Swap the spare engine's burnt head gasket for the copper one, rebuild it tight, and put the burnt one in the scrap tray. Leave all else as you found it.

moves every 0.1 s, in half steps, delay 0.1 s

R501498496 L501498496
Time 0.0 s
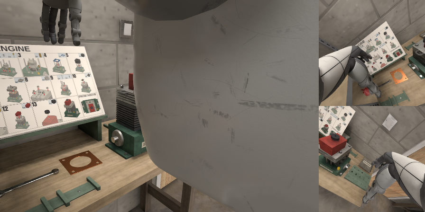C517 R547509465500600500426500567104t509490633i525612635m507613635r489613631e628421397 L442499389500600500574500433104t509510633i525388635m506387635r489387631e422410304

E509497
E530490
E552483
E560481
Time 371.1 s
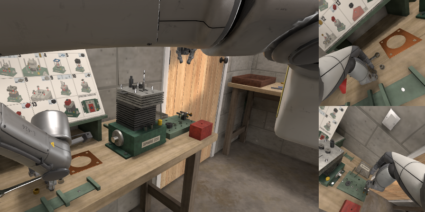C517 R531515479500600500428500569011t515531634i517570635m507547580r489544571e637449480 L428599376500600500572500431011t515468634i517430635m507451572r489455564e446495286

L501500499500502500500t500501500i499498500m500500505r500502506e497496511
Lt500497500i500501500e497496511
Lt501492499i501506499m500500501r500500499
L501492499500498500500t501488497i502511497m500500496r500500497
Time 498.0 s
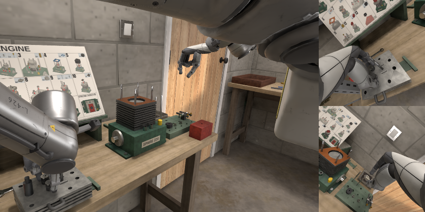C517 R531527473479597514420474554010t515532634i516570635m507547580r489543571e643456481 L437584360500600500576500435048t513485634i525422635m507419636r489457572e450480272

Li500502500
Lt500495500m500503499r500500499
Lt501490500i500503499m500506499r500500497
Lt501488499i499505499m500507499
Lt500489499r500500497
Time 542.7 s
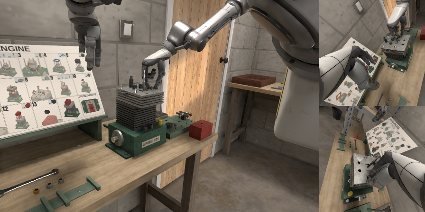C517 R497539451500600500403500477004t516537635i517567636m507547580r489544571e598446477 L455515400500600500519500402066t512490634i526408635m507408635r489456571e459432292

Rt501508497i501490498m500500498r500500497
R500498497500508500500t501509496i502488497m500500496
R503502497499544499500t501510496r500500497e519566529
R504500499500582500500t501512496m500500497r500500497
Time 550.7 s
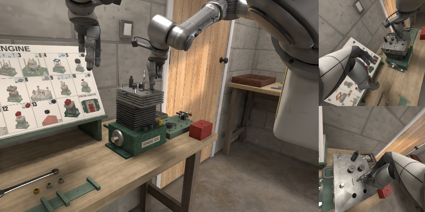C517 R497539451500600500485500599003t516536634i517565635m507547571r489545562e572457471 L455515400500600500519500402066t512490634i526408635m507408635r489456571e459432292

R504500499499394501500e594506544
R504500502499394501500
R504500502500394503500e587506531
R504500502497394503500
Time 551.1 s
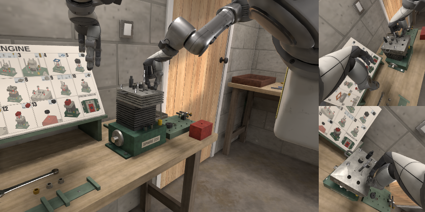C517 R497539451501600500420501561004t516536634i517566635m507547571r489545562e590457479 L455515400500600500519500402066t512490634i526408635m507408635r489456571e459432292

R504500502499400501500t500498500i500499500
R506500500499408501500e513450488
R503500500497428503500t500502500i499503500m499500509r500499509
R500498500t500504500
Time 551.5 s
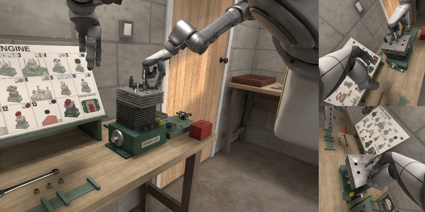C517 R498539451501600501400501492006t516535634i517566635m507547571r489545562e599452480 L455515400500600500519500402066t512490634i526408635m507408635r489456571e459432292

R500498500499494501500t501504500
R503498500500500500500t500501500m500500502
R503498500500498500500t500505498i500496499m500500499r500500499
R501498499500502500500t501507498i501493499m500500497r500500497
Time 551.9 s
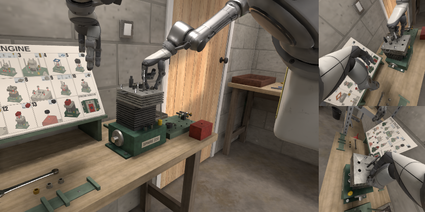C517 R498539451500600500403500477005t516537634i517569635m506547580r489544571e598447478 L455515400500600500519500402066t512490634i526408635m507408635r489456571e459432292

R503502497500520500500t500507498i501493499m500500496r500500497e508534514
R504502496499558499500t501508498i501494499m500500497r500500497e516572529
R503500497500590500500t501510497i501493498m500500497r500500497
R500498500501604501500t501510497i501492497m500500497r500500497
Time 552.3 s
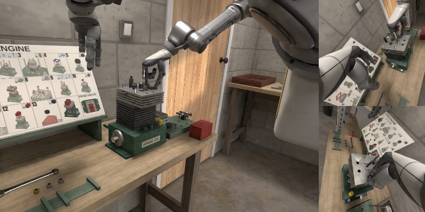C517 R498539451501600500400501495001t517539634i517565635m507547576r489544568e600453481 L455515400500600500519500402066t512490634i526408635m507408635r489456571e459432292

R499498499501606501500t501509497m500500497r500501497e438526490
R499498499501608501500t501509497m500500497r500501497
R500498500503606500500t501510497i501493498m500500497r500501497e408496466
R500498500501606499500
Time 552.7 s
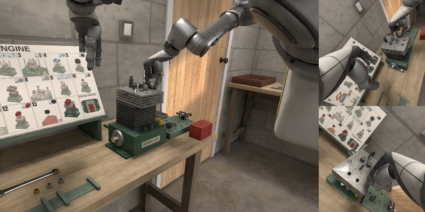C517 R498539451500600499425501566000t517539634i517564634m507547572r489545564e590461480 L455515400500600500519500402066t512490634i526408635m507408635r489456571e459432292

R500498500501606499500t501511497m500501497r500501498e401490451
R500498500503606497500e404488445
R501498499503590497500
R503498500503552497500t501511496m500501499r500501499
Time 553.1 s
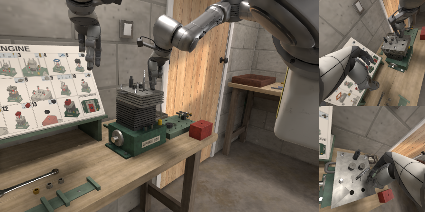C517 R498539451499600499491501600001t517538634i517564634m507548569r489546561e572458471 L455514400500600500519500402066t512490634i526408635m507408635r489456571e459432292

Rt501511496
Rt501510497
Rt501510497
Rt501506498i501496499
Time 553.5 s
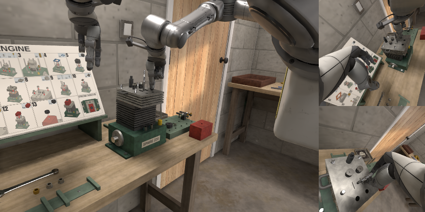C517 R498539450500600500513501599001t517539634i517564634m507549568r489547560e567459468 L455515400500600500519500402066t512490634i526408635m507408635r489456571e459432292

R501498501501496501500t500501500i500499500
R501498501501478501500t500499500i500501500e511494506
R503498503500440500500
R504500502500408500500i500501500
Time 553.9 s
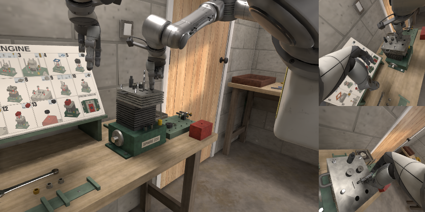C517 R497539451500600500507500600003t516537634i517565635m507549568r489547560e568458468 L455515400500600500519500402066t512490634i526408635m507408635r489456571e459432292

R506500500500396500500e585500546
R506498500499394501500
R504498502499396501500i500499500e594508541
R504500502499394501500
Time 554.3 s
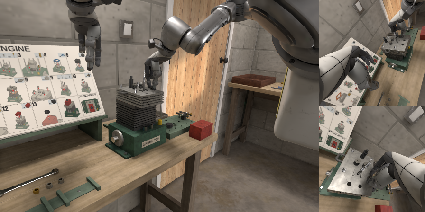C517 R497539450501600500441500580005t516537634i518566635m507549568r489547560e583458477 L455515400500600500519500402066t512490634i526408635m507408635r489456571e459432292

R504500502499394501500e577500523
R504500502497398503500
R503500500497406503500e526464495
R503500497497414503500t500499500i499502501m500498510r500497508e491426473
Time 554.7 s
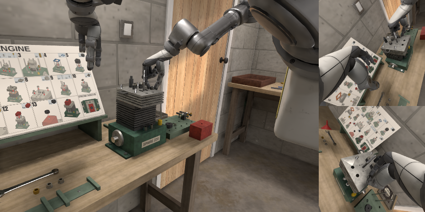C517 R498539451501600501402501517004t516537634i517566635m507549568r489547560e598457481 L455515400500600500519500402066t512490634i526408635m507408635r489456571e459432292

R501498499499446501500t500504499i500497499m500498512r500497511
R501498501499484501500t501508498i501493498m500499506r500499506
R501498501499498501500t501511497i502490497m500500497r500501498
R501498501499496501500t500507498i500496499m500500497r500500497
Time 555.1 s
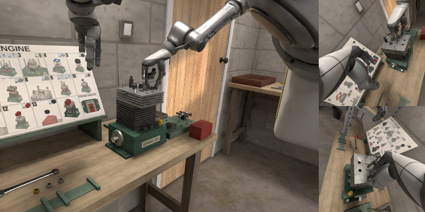C517 R498539451500600500403500478002t516538634i517565634m507547578r489544569e597446477 L455515400500600500519500402066t512490634i526408635m507408635r489456571e459432292

R501498499500498500500t500503499i500499500m500500497r500500497
R501498499500508500500t500504499i500497499m500500497r500501497
R503502497500540497500t500503499i500498499e518562527
R504500499501578499500t500504499m500501498
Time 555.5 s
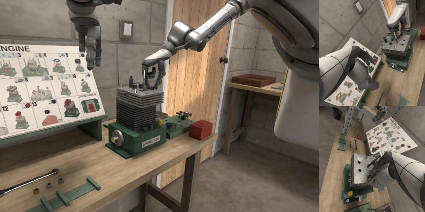C517 R498539451500600500402500478002t517538634i517565635m507547573r489545564e598446477 L455515400500600500519500402066t512490634i526408635m507408635r489456571e459432292

R503498503501600501500t500505499i500497500
R500500500500606503500t500505499i500495499
R500500497501606501500t500507498i501493498m500500499r500500499e426514482
R500498497503606500500t501508497i501494498m500500498r500501498
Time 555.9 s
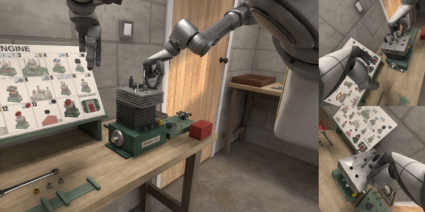C517 R498539451500600499409501541002t517538634i517565635m507548571r489545563e596460481 L455514400500600500519500402066t512490634i526408635m507408635r489456571e459432292

R500498497503606500500t501509497i501494498m500501498e402494461
R500498497501606499500t501510497i501494498m500501498r500501498
R500498497501604499500t501511497e402488446
R499498499503602497500t501509497i501496498e408488444
